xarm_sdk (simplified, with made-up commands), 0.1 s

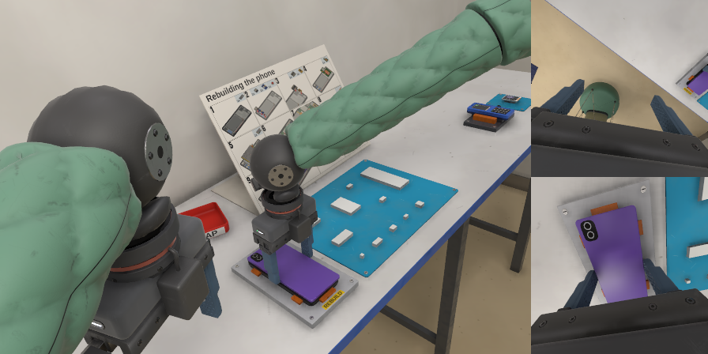R 770 -449 37, 0 0 -100, -38 -92 0, 76. L 729 -108 243, 0 0 -100, 0 -100 0, 110. Camera 516 69 569, 41 -75 -51, -91 -40 -13
right.set_servo_cartesian([770.5, -449.4, 37.1, -180.0, 0.2, -22.6])
right.set_gripper_position(587)
left.set_servo_cartesian([729.2, -107.6, 243.0, -179.9, 0.1, 0.0])
left.set_gripper_position(850)

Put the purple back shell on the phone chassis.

right.set_servo_cartesian([771.6, -450.3, 37.1, -180.0, 0.2, -22.6])
right.set_gripper_position(565)
left.set_servo_cartesian([729.2, -107.7, 243.0, -179.8, 0.1, 0.0])
